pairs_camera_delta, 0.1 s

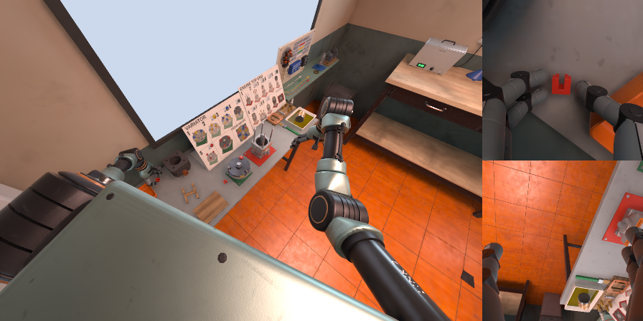R 301 -47 708, 2 48 88, -90 -38 22, 126, tips 0 -75 146, 12 74 147, -12 74 147. L -487 109 928, 5 54 84, -4 84 -54, 28, tips 0 22 146, 12 -23 147, -12 -23 147. Base. Camera 854, 0 -56 -83

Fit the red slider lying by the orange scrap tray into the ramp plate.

R: position x=+0 y=+0 z=+0 | L: position x=+0 y=+0 z=+0 grip=-11 thumb thumb_x=+0 thumb_y=-5 thumb_z=+0 index index_x=+0 index_y=+7 index_z=+0 middle middle_x=+0 middle_y=+6 middle_z=+0 | base forward=+0 left=+0 turn_left=+0.0
